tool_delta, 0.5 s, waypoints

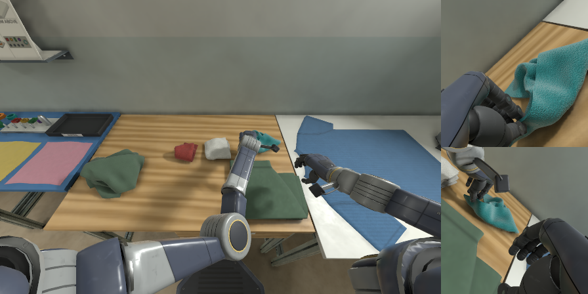R 300 503 312, -4 97 25, -16 -26 95, 41, tips 15 19 124, 21 74 125, 4 75 125, -12 75 121, -27 76 110. L 146 597 526, 5 97 23, -18 24 -95, 0, tips 16 -38 125, 21 -50 125, 2 -47 125, -13 -47 122, -28 -49 109. Base. Head 0 49. Camera 766, 0 75 66, 100 0 0

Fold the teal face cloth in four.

R500500500500500501500t500499500i500500500m500500500l499500500 L501486447t504462480i497522489m503510494r500499500l500499500 B500500500 E500500
